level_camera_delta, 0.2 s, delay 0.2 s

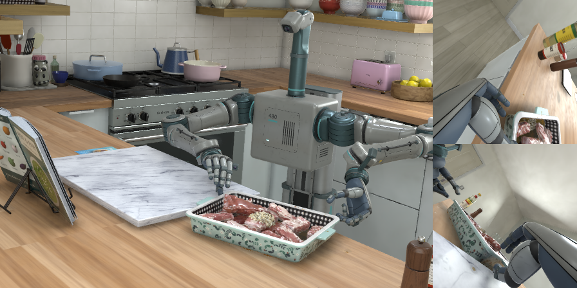R 52 565 1701, 4 62 -78, 24 -76 -60, 33, tips 16 23 122, 21 72 123, 4 71 123, -13 72 120, -28 74 108. L 366 577 1568, -70 21 -69, -57 -73 36, 47, tips 5 3 121, 21 -66 123, 4 -52 120, -10 -41 109, -16 -29 65. Camera 627, 1 25 97, 100 -6 0

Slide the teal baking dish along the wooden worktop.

R554503504501531499501t500499501i500501499m500500499r500500500l500500500 L452504536500475500499t500499500i501499500m500500500r500500500l500500500
